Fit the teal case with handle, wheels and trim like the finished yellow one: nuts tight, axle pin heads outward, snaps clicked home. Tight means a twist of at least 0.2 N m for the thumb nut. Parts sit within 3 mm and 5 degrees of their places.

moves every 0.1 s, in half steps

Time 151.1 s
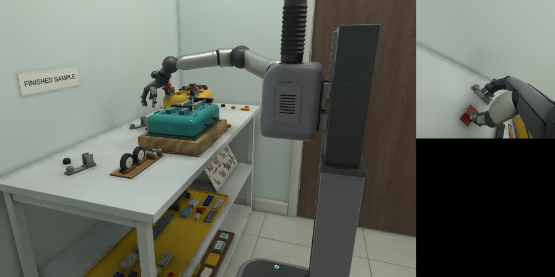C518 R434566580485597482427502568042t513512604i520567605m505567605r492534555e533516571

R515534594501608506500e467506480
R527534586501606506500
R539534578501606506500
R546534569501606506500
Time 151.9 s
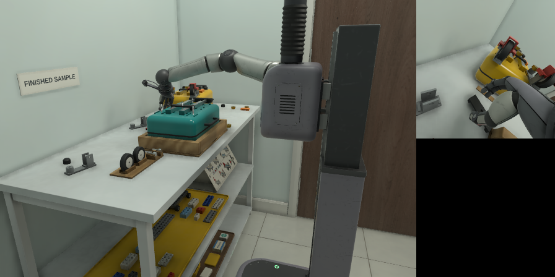C518 R446579605473596510537500593042t513512604i520567605m505567605r492534555e522520563

R545518510504566503500e478528486
R532512504502544500500
R518506499502524500500
hold
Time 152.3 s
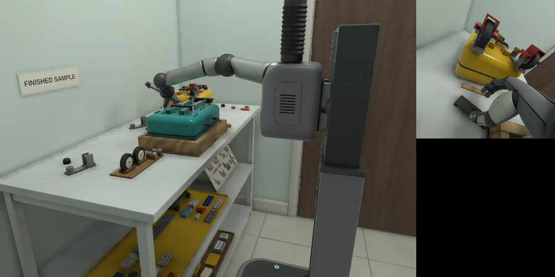C518 R452581607476595519563500578042t513512604i520567605m505567605r492534555e519523561

hold
hold
hold
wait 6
R502522498
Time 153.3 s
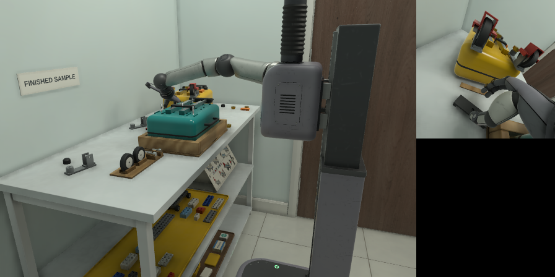C518 R452581607476595520564500576042t513512604i520567605m505567605r492534555e519524561

R502548498t500505500i500496500m500496500e496532499
R500564498i500495500m500495500
R500562498t500505500m500495500
R500540498t500504500i500496500m500495500
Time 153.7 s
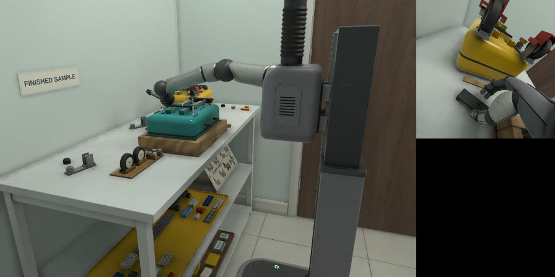C518 R452590607476595520564500576033t513516604i520562605m505562605r492534555e518529561

R502520498t500504500i500496500m500495500
Rt500504500i500496500m500495500
Rt500504500i500496500m500495500
Rt500504500i500496500m500495500
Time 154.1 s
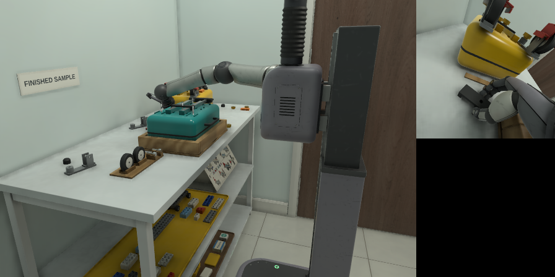C518 R453593607476595520564500576023t513521604i520557605m505556605r492534555e518530560

R500498498t500504500i500496500m500495500
Rt500499500i500496500m501500500
Rt500504499i500499500m500498499
Rt500512497i499497499m500496498r500500498
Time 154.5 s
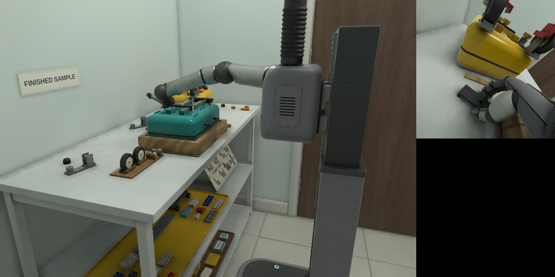C518 R452593607476595520564500576021t513521605i520555605m505554605r492534555e518531560

Rt501518495i499495498m499492497
Rt501517495i499493498r500500497
Rt502516495i499491497m500491496
Rm500492497r500500498
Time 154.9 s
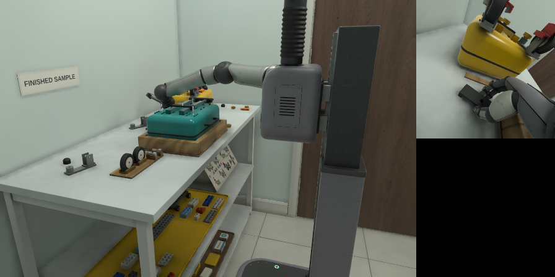C518 R452593607476595520564500576017t513524604i520555605m505553605r492534552e518531560

Rr500500498
Rr500500498
hold
Rt502516495r500500498
hold
R502494498
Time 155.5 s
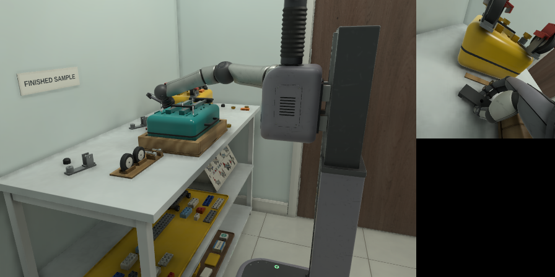C518 R452593607476595520564500576017t513524604i520555605m505552605r492534549e518531560

R500468498r500501499
R500438498
R500400498
R503380496498498500500i498490498m500497499r500501499
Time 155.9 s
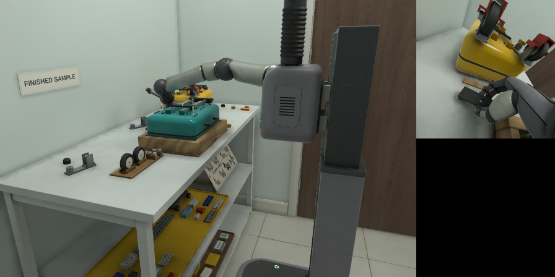C518 R452585607476595520564500576015t512525604i520555605m505549604r492535548e519526561

R505388495e519448506
R510408490e523456508
R516422477500496500500t504515496e534454514
R527422462500492502500e551444523
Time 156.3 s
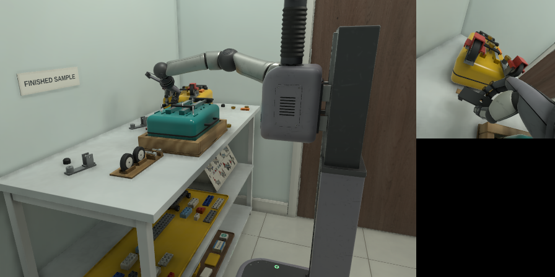C518 R453569605476595519563500577015t512525604i520556605m505550604r492536547e523517562

R548418436500484502500e577434536
R569418411498480502500
R585428389497474504500
R593440377495472503500
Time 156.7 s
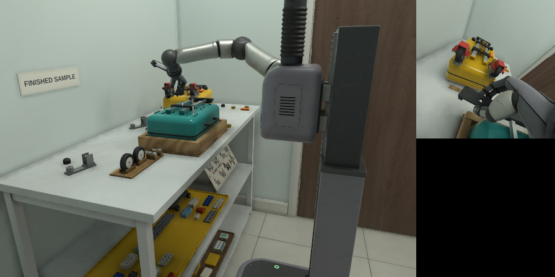C518 R461557595473595517557502582015t513525604i520556606m505550604r492536547e537506568

R596454373495470503500e602474533
R593466379496472501500e587488526
R580484397496476501500
R564502418498482502500
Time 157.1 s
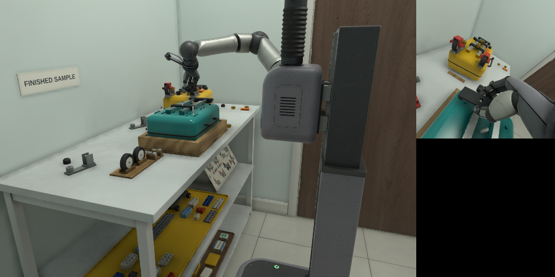C518 R478550573469594509541505591015t513525604i520556606m505550604r492536547e552503573

R540520446498488500500
R522530467
R509526485
hold
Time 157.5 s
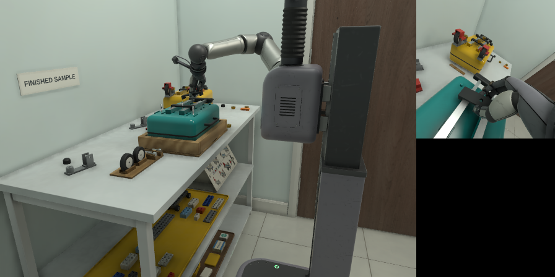C518 R483553566468594507536505593015t513525604i520556606m505550604r492536547e555503574

hold
Ri498489496m500498499
hold
hold
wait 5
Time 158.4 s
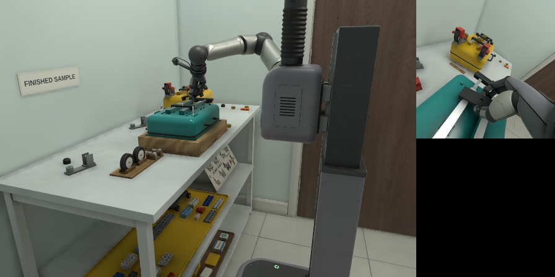C518 R483554566468595507536505593016t513525604i519556605m505550605r492536547e555504574

R505506497505500527500
R507512495511502549500
R509512494510502547500
R505506493507502530500
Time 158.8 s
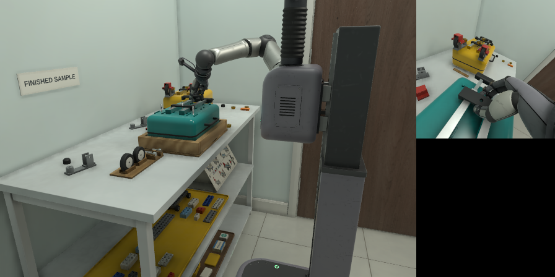C518 R484555566451587511535508593016t513525604i519556605m505550605r492536547e560507577

R501502494
R498502498
R500504498500500500500
R500506498
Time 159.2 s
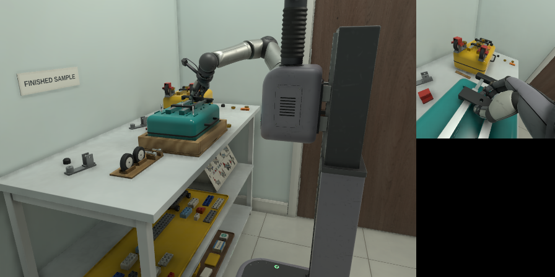C518 R483556566446584512535509593016t513525604i519556605m505550605r492536547e561507577

R500504498
R500504498
hold
hold
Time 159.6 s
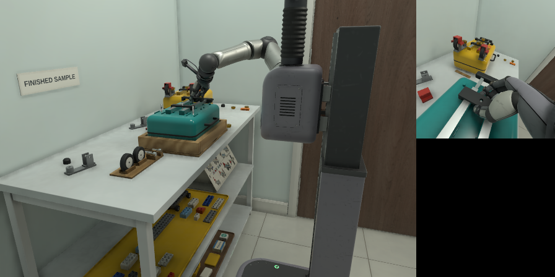C518 R483557566447584512535509593016t513525604i519556605m505550604r492536547e561508577

hold
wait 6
R500506498500498500500e501512506
R500514498500498502500
R500520498
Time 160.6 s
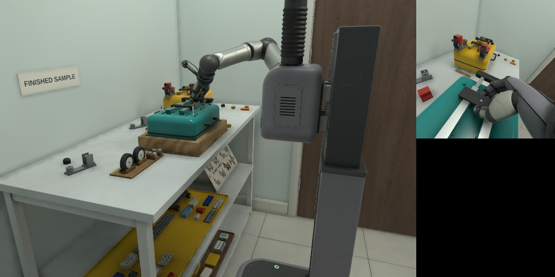C518 R483558566446584511534510593016t513525604i519556605m505550604r492536547e561509578

R500518500
R500512498
hold
hold
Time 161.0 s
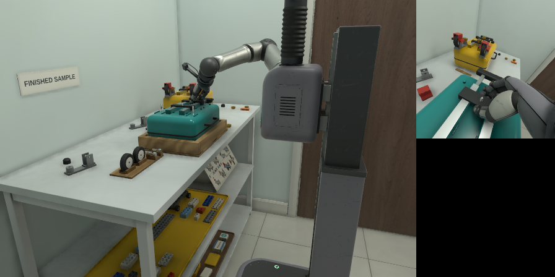C518 R483560566446583511534510593016t513525604i519556605m505550604r492536547e561510578

Rt503515495m500499500
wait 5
Rt501508498i500494499
Rt500499500i500499500m500499500
Rt500499500i500501500m500502500
Rt500498500i499503500m500503500
Rt500497500i499504500m500505500
Rt500493500i500507500m500510500r500500502
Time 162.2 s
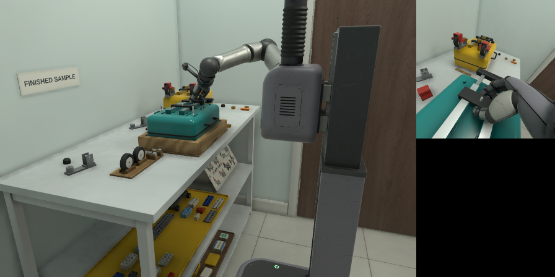C518 R484560566446584511534510593021t513522604i519559605m505553605r492536547e561510578

Rt500494500i500504500r500497504
Ri501501500r500498507
Rm500503500
Rr500500505
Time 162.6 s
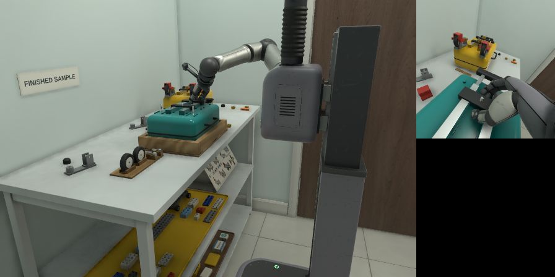C518 R484560566446584511534510593033t512516604i520563605m505562605r492533553e561510578

R498490498t500495500i500504500m500505500r500500505
R498470500500498500500r499501505
R494456501500492500500i500504500r499501502
R489452504498484498500r500500499
